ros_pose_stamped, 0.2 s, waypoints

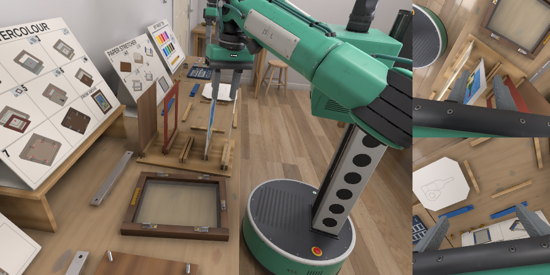R 578 9 1109, 0 0 -100, 0 100 0, 110. L 394 468 1067, 3 3 -100, 82 58 4, 39. Base. Camera 253 1063 1316, 24 -81 -54, -94 -33 7
right_pose: {position: {x: 0.5779, y: 0.0087, z: 1.1093}, orientation: {x: 0.000, y: -1.000, z: 0.001, w: 0.001}}
right_gripper: {position: 0.1100}
left_pose: {position: {x: 0.3938, y: 0.4676, z: 1.0670}, orientation: {x: 0.459, y: 0.888, z: 0.018, w: 0.007}}
left_gripper: {position: 0.0395}
base: {forward: 0.0000, left: 0.0000, turn_left: 0.000}

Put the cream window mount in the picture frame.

right_pose: {position: {x: 0.5780, y: 0.0086, z: 1.1092}, orientation: {x: 0.000, y: -1.000, z: 0.002, w: 0.001}}
left_pose: {position: {x: 0.3767, y: 0.4441, z: 1.0659}, orientation: {x: 0.571, y: 0.821, z: 0.006, w: 0.003}}
base: {forward: 0.0000, left: -0.0002, turn_left: 0.000}
